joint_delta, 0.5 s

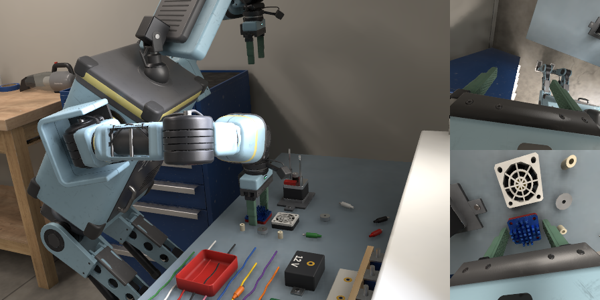R joints 136 24 -110 115 -86 72 94, 433 -71 14, -1 0 -100, -10 -99 0, 70. L joints 57 125 9 113 -45 105 -155, 309 417 342, 0 0 -100, 0 -100 0, 110. Torso joints 285. Base. Camera 783 -1174 599, -34 88 -33, 94 33 -9

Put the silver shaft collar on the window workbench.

R528505529500540528489500 L501500500500500500500500 B500500500
